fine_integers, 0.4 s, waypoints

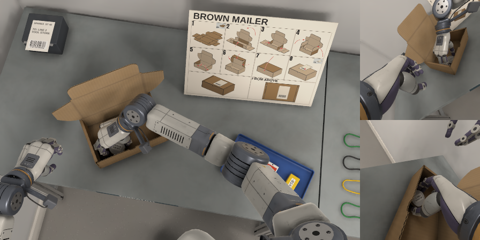R 523 108 20, 0 0 -100, -4 100 0, 55, tips 15 12 124, 24 82 125, 6 82 125, -10 41 65, -22 39 59. L 494 268 159, 18 -12 -98, -82 53 -21, 26, tips 15 -26 125, 21 -67 126, 4 -67 125, -12 -68 122, -27 -70 109. Camera 129 4 1245, 32 -9 -94, -29 -96 -1
52279,10752,1987,625,-31386,39,5538,1535,1179,12447,2372,8208,12548,584,8225,12540,-976,4065,6539,-2150,3883,5874,49372,26826,15864,-14441,26613,-2838,2628,1471,-2596,12459,2053,-6721,12579,441,-6728,12549,-1222,-6783,12156,-2734,-6963,10901

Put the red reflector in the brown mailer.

52186,10622,10014,626,-31386,39,4438,1543,2061,12352,2371,7674,12449,583,7688,12443,-975,4068,6480,-2149,3883,5807,49374,26825,15862,-14438,26614,-2837,2637,1485,-2621,12425,2056,-6714,12581,439,-6720,12552,-1220,-6790,12153,-2741,-6979,10903
